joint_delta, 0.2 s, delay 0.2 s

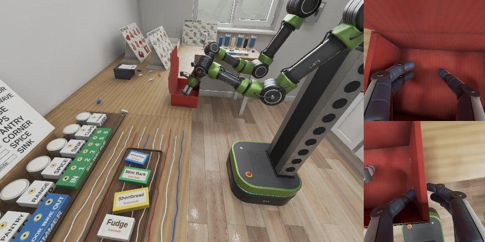R joints -6 14 102 35 -89 100, 611 -114 36, 34 -4 -94, -6 -100 2, 24, tips 0 -26 144, 12 11 146, -12 19 145. L joints -15 23 85 28 -79 92, 682 35 27, 46 9 -88, -6 -99 -13, 47, tips 0 36 147, 12 -28 147, -12 -28 147. Torso joints 549. Base. Camera 636 887 506, 4 -79 -62, -100 -8 4

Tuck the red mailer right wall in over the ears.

R499500499501500499482t500510498i500485494m500494498 L494500485484503500498t500498500i500500500m500500499 B500500500
